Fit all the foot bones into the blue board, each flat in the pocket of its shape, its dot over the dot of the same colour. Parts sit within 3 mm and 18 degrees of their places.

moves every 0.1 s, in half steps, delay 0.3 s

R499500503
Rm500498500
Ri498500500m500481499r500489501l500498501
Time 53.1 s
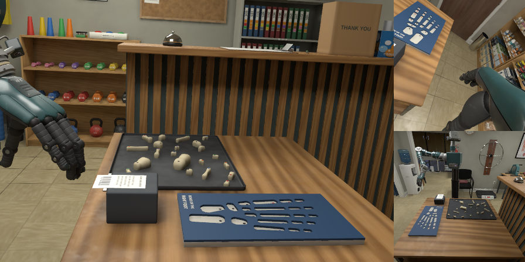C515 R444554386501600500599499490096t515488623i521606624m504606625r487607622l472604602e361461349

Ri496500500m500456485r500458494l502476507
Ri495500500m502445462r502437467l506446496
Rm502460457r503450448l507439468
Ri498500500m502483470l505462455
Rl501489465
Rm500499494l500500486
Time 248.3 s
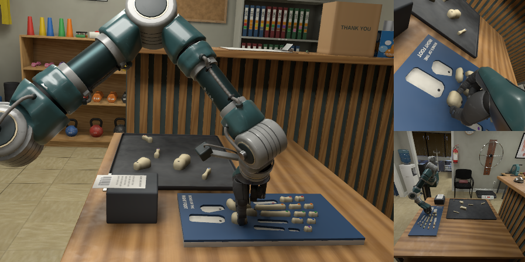C515 R529597436500600500502500600015t515527624i515570625m507544567r490542559l479541554e477496439

R499490498m500500505l500498503
R497480499m500500505r500500502l501498503
R496468502r500500502
R490458508500498500500t500497500i500503500m500500502r500500502l500500502
R476450527500490500500t501494500i500506500r500500502
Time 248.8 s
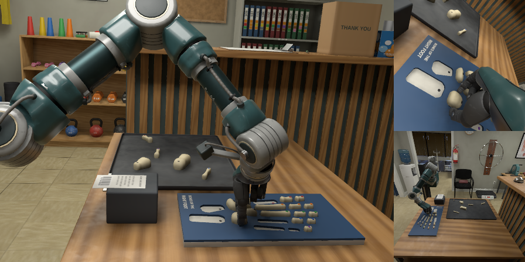C515 R529596436500600500502500600020t514522624i515572625m507544571r490542561l478539556e476495439

R460448551500482500500r500500502
R438466577500474500500l500500501e445474529
R425486597500470500500r500499501e442480532
R416498607500466500500t500499500r500499501
R412500613500462500500m500500501r500499501
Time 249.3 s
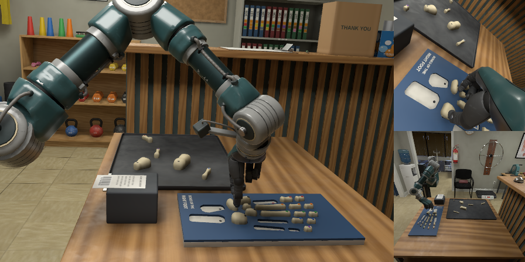C515 R523585444500600500493500600029t515517624i515577625m507544574r490541564l478539558e465489444

R410500614500462500500
R410500614502462499500r500500501
R411500611503462501500e446504533
R411498611501462502500e452508530
R412498613501462502500e453514534
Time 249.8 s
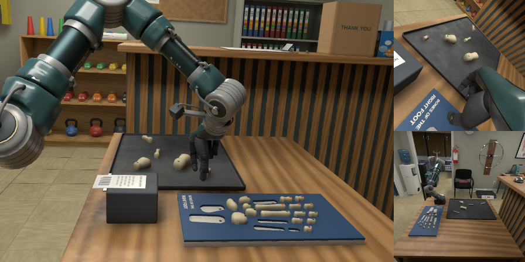C515 R501584473501600499462501592030t515516624i515578625m507544574r490540566l478539559e447487456

R412498613502462499500e454520536
R415500610502464499500e459524536
R418500602502466499500e465528536
R432504584501472502500e478528531
R449508562501480502500
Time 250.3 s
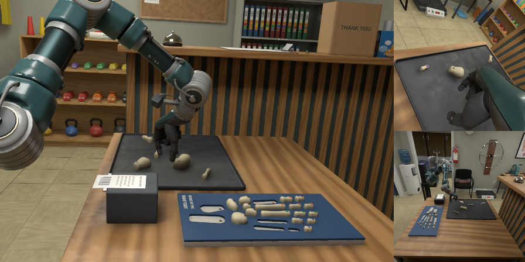C515 R478584502501600500433501574030t515516624i515578625m507544574r490540566l478539559e433490464

R471518535503488501500
R487528516502494499500
R497528503
R497522499
hold
